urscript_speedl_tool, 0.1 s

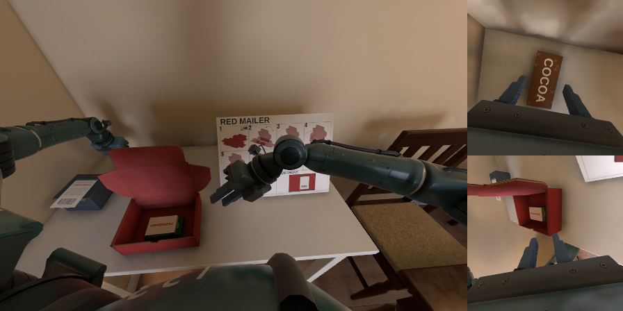R -33 347 231, -70 71 -7, 68 70 23, 30. L -508 471 552, -1 93 36, 100 1 1, 74. Base. Camera 510, 0 65 76, 100 0 0

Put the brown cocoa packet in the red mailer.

speedl(in_tool([0.000, 0.000, 0.000, 0.00, 0.00, 0.00]), a=5) # right
rq_move(186) # right
speedl(in_tool([-0.030, 0.001, 0.066, 0.00, 0.00, 0.00]), a=5) # left
rq_move(83) # left
set_base([0.000, 0.000, 0.00])
